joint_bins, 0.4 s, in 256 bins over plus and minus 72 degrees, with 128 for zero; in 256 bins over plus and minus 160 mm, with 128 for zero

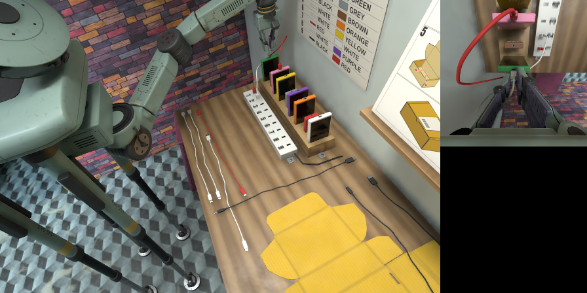R joints -51 109 83 53 82 107 86, 810 265 201, 0 6 -100, -100 -2 0, 11. Torso joints 596. Base. Camera 475 -664 798, 2 66 -75, 94 -27 -20

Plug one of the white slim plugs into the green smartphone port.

127 127 128 130 128 127 127 4 128 128 128 128
